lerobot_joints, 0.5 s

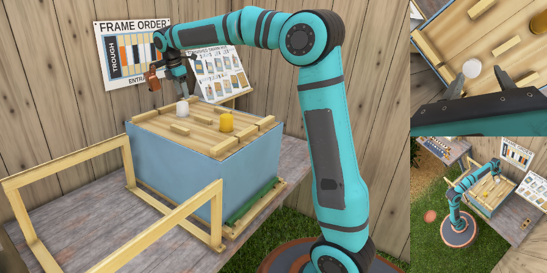R joints 11 14 85 -13 86 -71, 760 -187 401, -11 -21 -97, -88 47 0, 68. Base. Camera 95 644 716, 50 -75 -44, -83 -55 -1
{"j1.pos": 11.0, "j2.pos": 13.6, "j3.pos": 84.7, "j4.pos": -13.1, "j5.pos": 85.7, "j6.pos": -71.3, "grip.pos": 61, "forward.pos": 0.0, "left.pos": 0.0, "turn_left.pos": 0.0}

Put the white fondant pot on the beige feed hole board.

{"j1.pos": 14.0, "j2.pos": 3.3, "j3.pos": 91.3, "j4.pos": -7.9, "j5.pos": 87.3, "j6.pos": -75.4, "grip.pos": 61, "forward.pos": 0.0, "left.pos": 0.1, "turn_left.pos": 0.0}
